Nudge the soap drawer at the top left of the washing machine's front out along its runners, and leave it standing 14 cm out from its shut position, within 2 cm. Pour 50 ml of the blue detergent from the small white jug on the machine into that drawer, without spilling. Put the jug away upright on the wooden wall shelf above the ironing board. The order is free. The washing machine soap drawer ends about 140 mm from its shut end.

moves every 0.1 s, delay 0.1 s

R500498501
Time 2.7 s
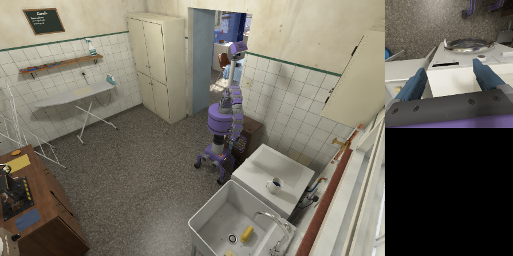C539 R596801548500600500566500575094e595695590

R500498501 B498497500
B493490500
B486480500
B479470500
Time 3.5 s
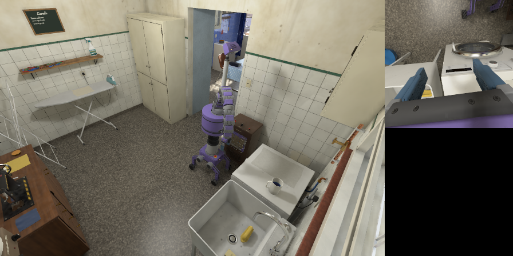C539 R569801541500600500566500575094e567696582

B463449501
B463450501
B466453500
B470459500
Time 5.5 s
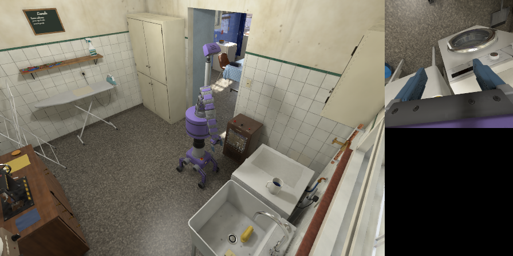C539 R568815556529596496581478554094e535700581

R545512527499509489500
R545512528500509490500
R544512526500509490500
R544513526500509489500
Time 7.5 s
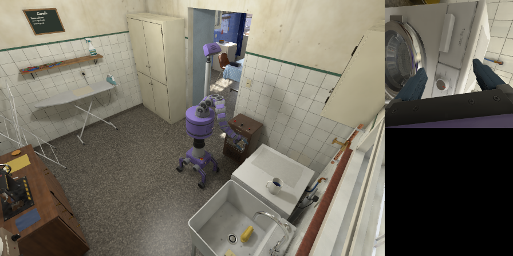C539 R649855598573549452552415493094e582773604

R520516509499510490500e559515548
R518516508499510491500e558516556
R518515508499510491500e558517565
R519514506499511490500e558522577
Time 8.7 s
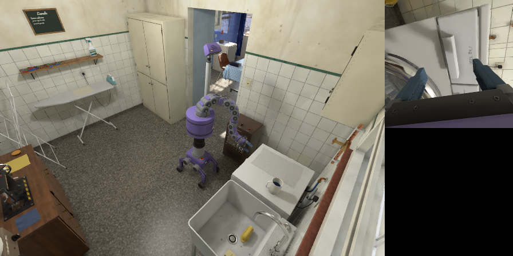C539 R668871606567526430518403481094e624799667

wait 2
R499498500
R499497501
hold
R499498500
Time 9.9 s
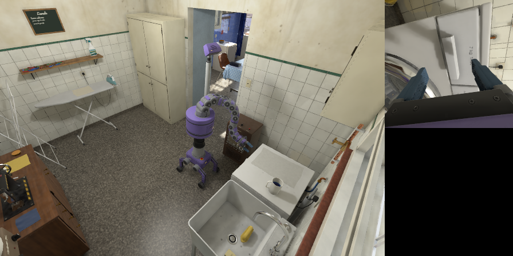C539 R670872603567526430518403481085e625800662

R514503479500500500495e506505480
R511502484500500500500e505504483
R508501486500499499495e502504484
R507500489
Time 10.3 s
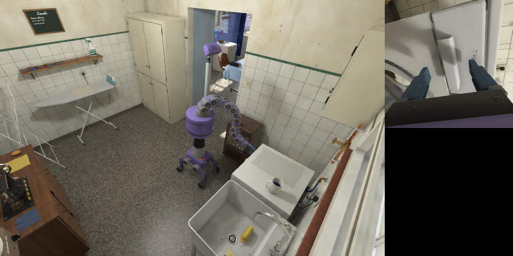C539 R676874595567526430518403482075e627802655

R504499493500500500495
hold
R499498501501499500495
hold
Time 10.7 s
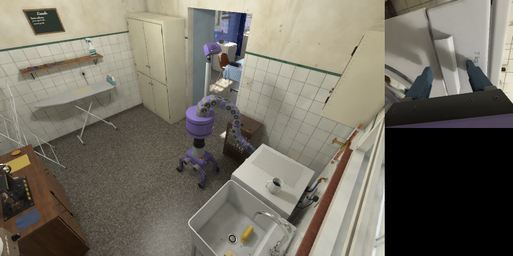C539 R678875593567526431518403482064e627802653

R499499500500500500495
hold
R499498500500500500495
hold
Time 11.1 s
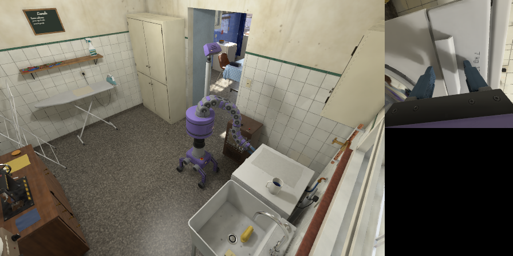C539 R678875593567526431518403482055e627802653

R499498499500500500495
hold
R498498500500500500495
hold
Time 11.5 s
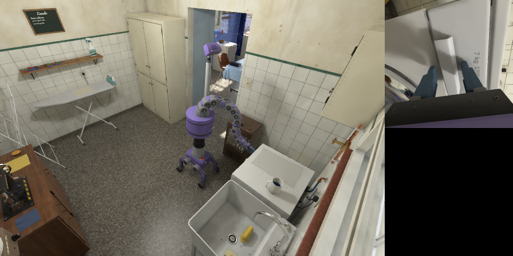C539 R678875592567526431518403482045e627802653

R499499500500500499495
hold
R499498500500500500495
hold
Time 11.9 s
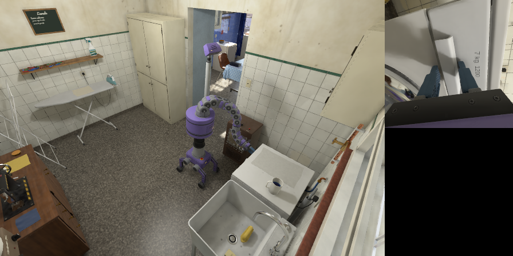C539 R678875593567526431518403482034e627802653

R499498500500500500495
hold
R499499500500500500495
hold
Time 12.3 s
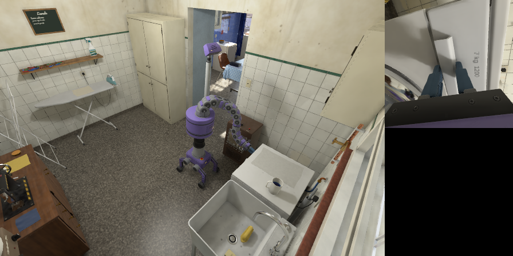C539 R678874593567525431518403482028e627802653

hold
hold
R499500500500500500495
hold
hold
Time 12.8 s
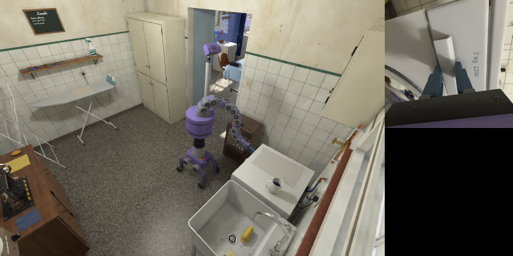C539 R678874593567525430517403482028e627803653

R494500505
R489500511
R483499518501500501500
R480499521
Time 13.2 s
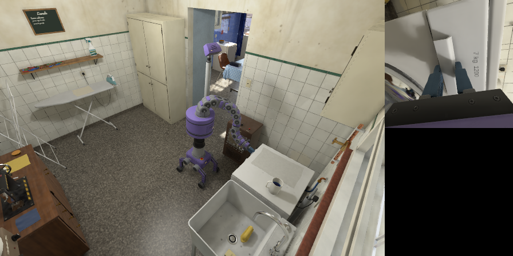C539 R674874597568525430517403482028e627802656

R478499522
R478499523
R478499523
R478498523
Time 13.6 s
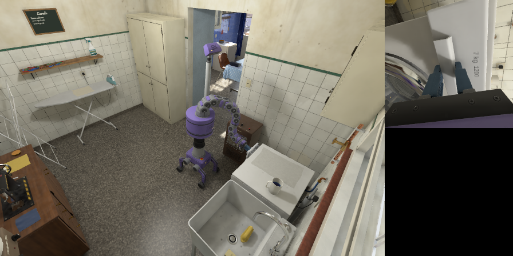C539 R665874606568525431517403482028e625802664

R479498522
R479498522
R482498519
R488498513
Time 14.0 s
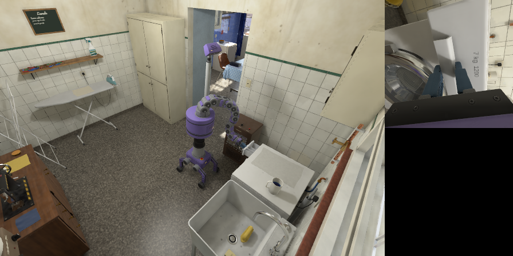C539 R656874615568525431517403482028e622803673

R493498507
hold
hold
hold
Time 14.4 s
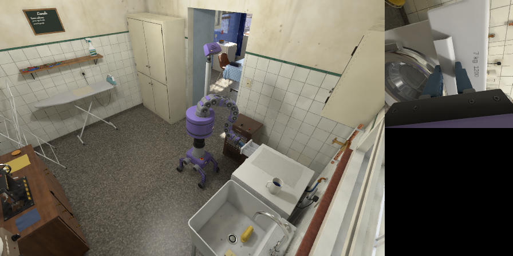C539 R654874618567525431517403482028e622803676

R500498500500500500520
hold
hold
R498498500
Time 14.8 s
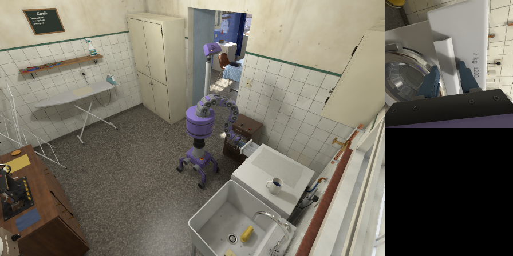C539 R654874618567525431517403482048e622803676

hold
hold
R495497504501501500500
R487494513501501501500
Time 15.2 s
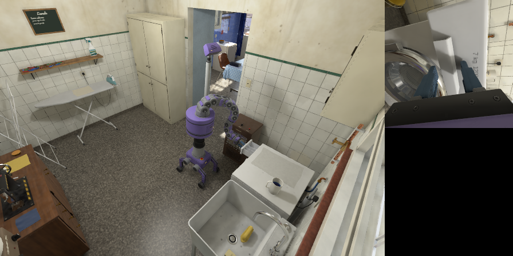C539 R653874619567526430517403481048e622802677

R485484516504503501500
R489470511508508499500
R494461504511511498504
R497457500513511498500e512436486
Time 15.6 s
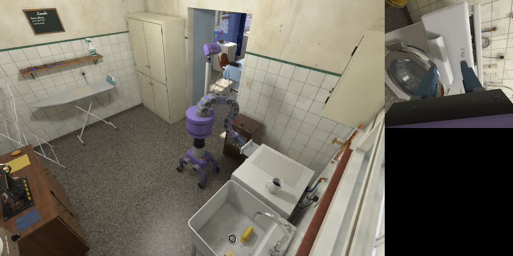C539 R648861624559535428514407466052e624786679

R499456496513511498500
R500456493514511498500
R500458487515510496500
R504462473514506493500
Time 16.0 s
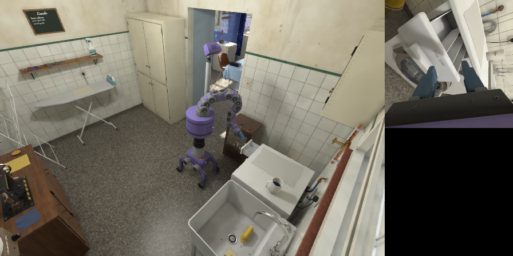C539 R648845621551547428506415448052e625757667

R506468462514503492500
R506470458515501491500
R507469457514501490500
R507470458514501491500
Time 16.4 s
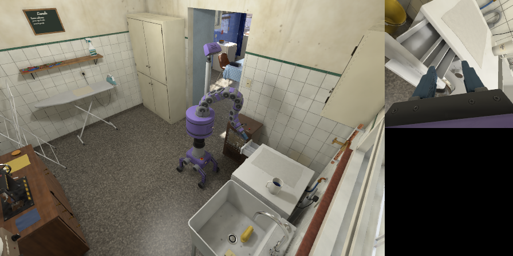C539 R652831602556556439493430429052e618738640

R507469458515500490500e471463449
R506470459515500490500
R506471459514501491500
R507473457515501492500e455477442
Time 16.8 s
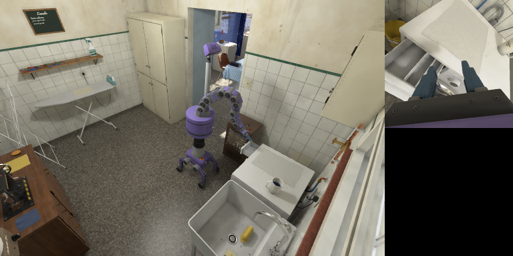C539 R656820587562560450485446417052e605724617

R508477455516501493500
R507482452516501495500
R506488457514500497500
R502493471509500498500
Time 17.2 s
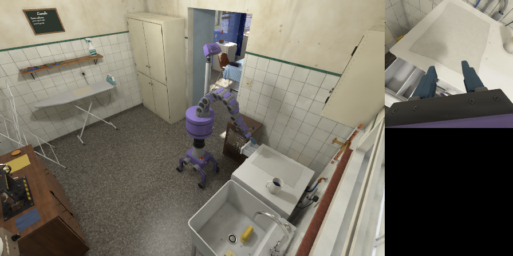C539 R660813566566566464480469407052e588720596

R500496484505501499500
R501496490504501499500
R501497491504500499500
R502495489503500499500
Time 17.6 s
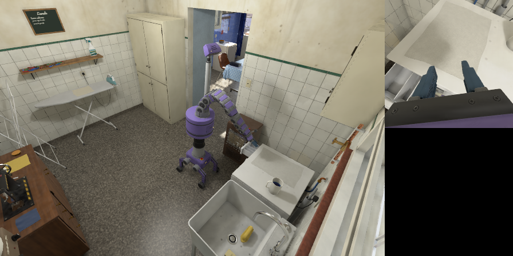C539 R661812560567567468479475405052e583722592

R501496489503500500500
R500496486502501501500
R500496486502502500500
R500498492504501499500e494516508
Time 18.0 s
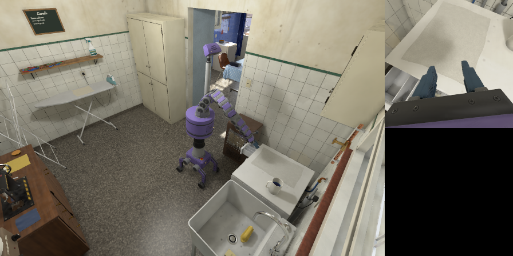C539 R661811555566569470478480405052e580725591

R500498492505500499500e501508502
R502497490504500499500e512499495
R504496486505500499500e515496493
R504494484505501498500e513498493
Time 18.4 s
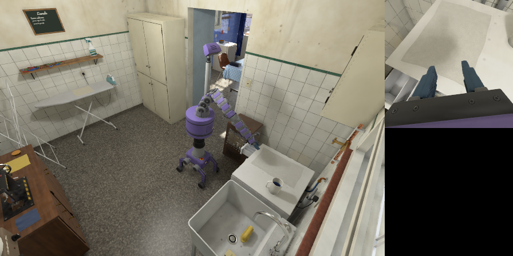C539 R662811551567570475478486403052e582726590

R502493486504501498500e510499493
R501496488504501499500e510499493
R502496486505500499500
R502495480507501499500
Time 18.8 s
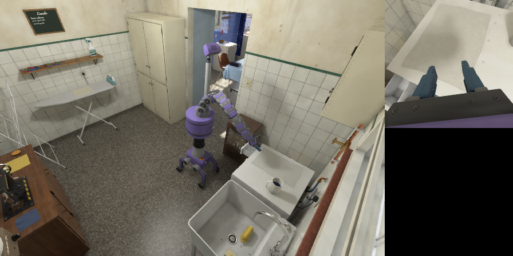C539 R663809545568571479477493403052e586725587

R502494479507501499500
R501496489504500499500
R500497497
hold
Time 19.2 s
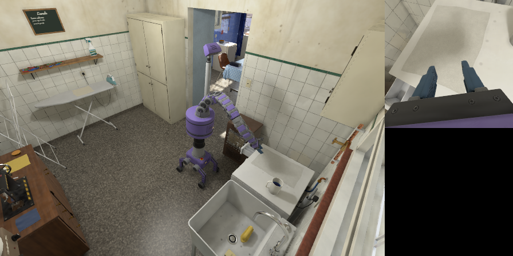C539 R664808539568571484477500403052e589727584

hold
R499498500
B505494500
B512485500
B519475500
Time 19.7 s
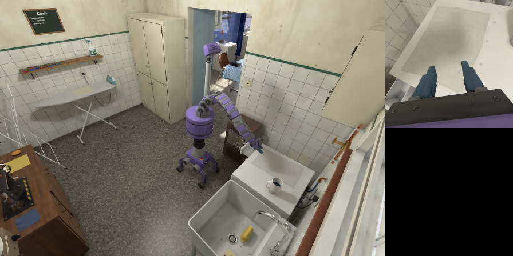C539 R665808538568571483476500403052e589727581

B526467500
B532460500
B536455499
B539452499
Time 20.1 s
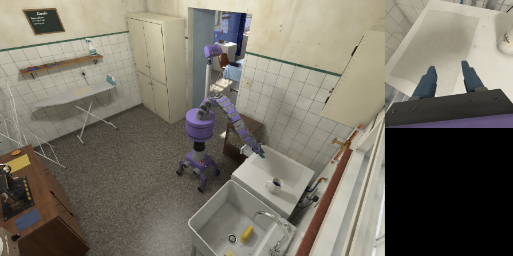C539 R664808517568571484476500403052e587727559

B540450500
B540450500
B539451499
B537455499
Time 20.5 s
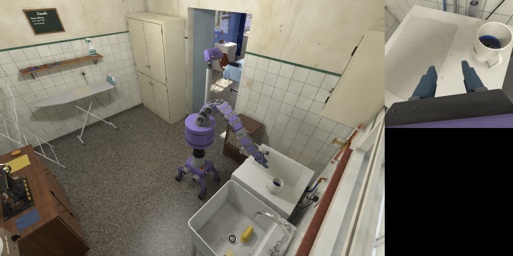C539 R662808489568571483476500403052e586727531

B533460500
B527466500
B521474500
B514483499
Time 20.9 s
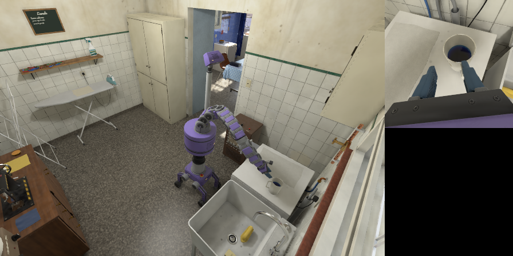C539 R661808467568571484476501403052e586726512

B506492499
hold
hold
hold
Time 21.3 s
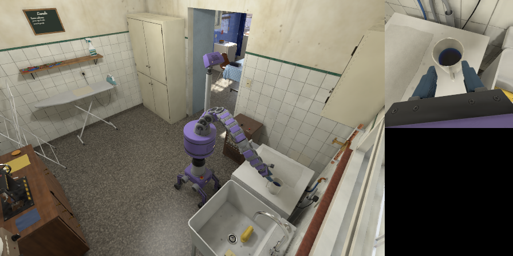C539 R661808463568571483476500403052e586726510

hold
hold
hold
hold
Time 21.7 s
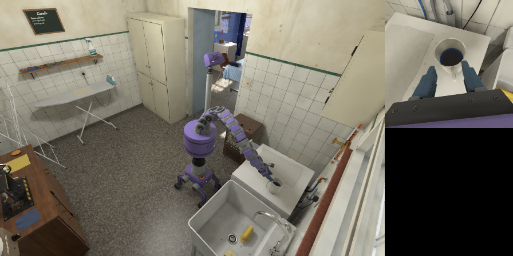C539 R661808463568571483476500403052e585727509

hold
R498511501501500503500
R496526501501500505495
R494538501502500508500
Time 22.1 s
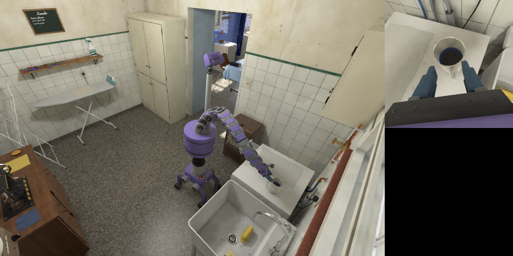C539 R660812463566573484476501403051e588730509

R494543501502500509494
R497539500501500507500
R501533500501500505495
R505523500500501503500
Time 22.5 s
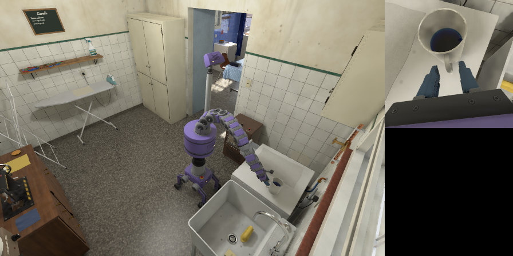C539 R659830463558580486477500403037e596741509

R506517499500501502495
R508512499
R507511499
R504505499
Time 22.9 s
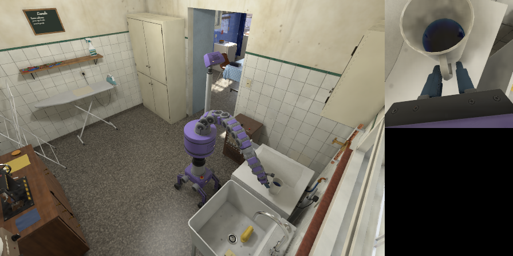C539 R662838463555582487476501403031e601749509

hold
hold
R499498500500500499469
hold
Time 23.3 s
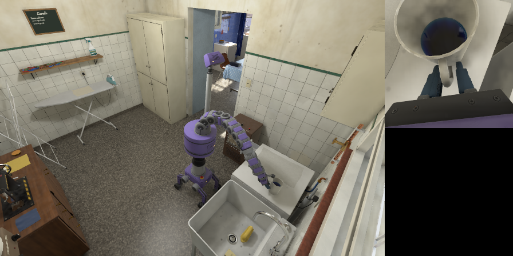C539 R663839462556582486476500403031e601749509

hold
R499498500499500500500
hold
hold
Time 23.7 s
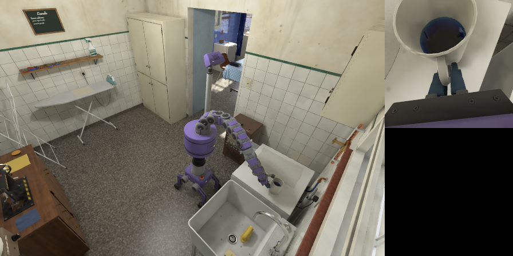C539 R663839462556582486476500403013e601749510

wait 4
R498498500
hold
R498498500500500500500
hold
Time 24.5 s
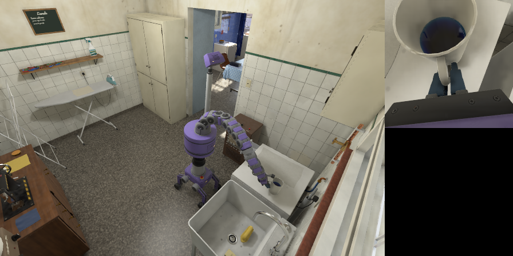C539 R663839462556582486476500403013e601749509

hold
R499486500
R499473502
R499463510500498500500
R498463523500495500500
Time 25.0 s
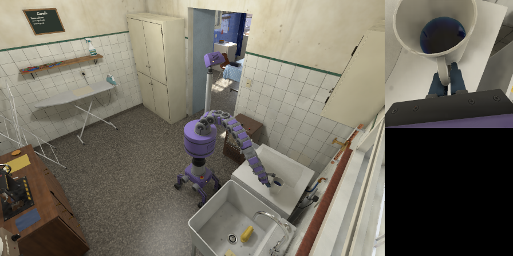C539 R663832463555582486476500403013e599740509

R499474536500491501500
R498488546500489502500
R499497550500488502500
R498499553500488501500
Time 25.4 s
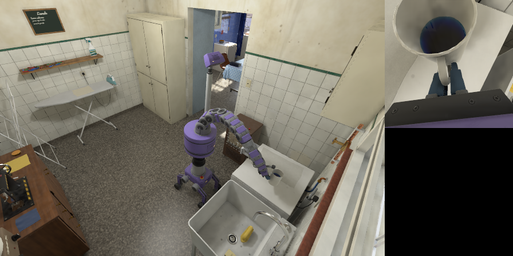C539 R662824481554584494491498400013e596728513

R497499552500488502500
R497498552500488502500
R498498552500488502500
R498499553500488502500
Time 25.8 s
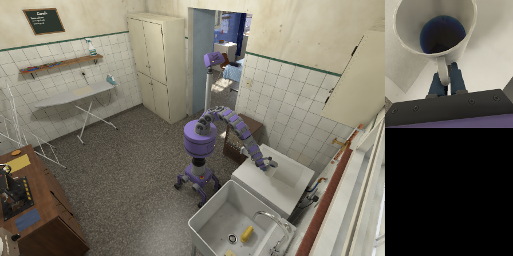C539 R661824500552586500506497400013e595723519

R497499552500488502500
R497498551501488501500
R497498551501488501500
R497499552500488502500
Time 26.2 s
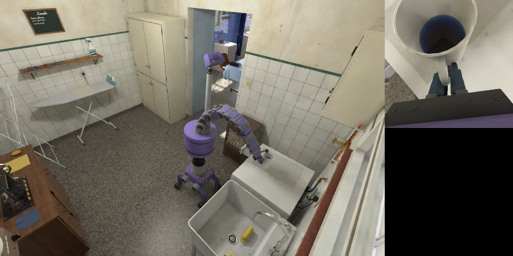C539 R660825522548587509523497403013e598719527

R497499552500488502500
R497498550500488502500
R497498550500488502500
R497498550500488501500
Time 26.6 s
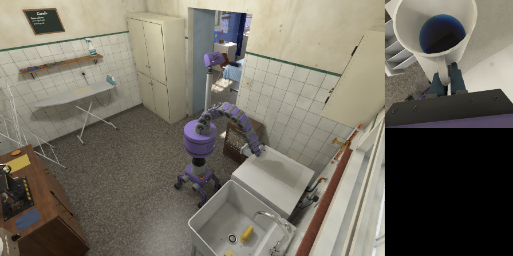C539 R659826545541590516540498409013e603716538

R497498549500489501500
R496498549501489502500
R495498550501488502500
R496499549500489502500
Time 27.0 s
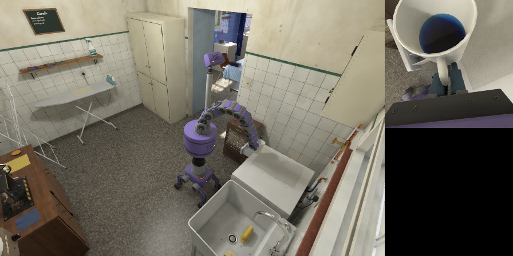C539 R657826570534591523558499418013e609715550

R496499547499489503500
R495500541498490504500
R495501525495494506500
R494501509493497509500e519496538
